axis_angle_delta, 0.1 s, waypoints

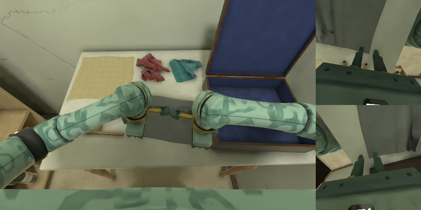R 312 -129 49, -1 0 -100, 99 -13 -1, 26. L 347 62 46, 0 0 -100, -99 13 0, 27. Base. Head 0 58. Camera 133 0 565, 53 0 -85, 0 -100 0

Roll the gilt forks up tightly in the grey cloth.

right position: 0.5 0.0 -1.9; rotation: 0.10 -0.93 0.36 0.2
left position: 0.1 -0.1 -1.9; rotation: -0.06 -0.75 0.66 0.5
base: 0.0 0.0 0.0
head: 0.5 0.0
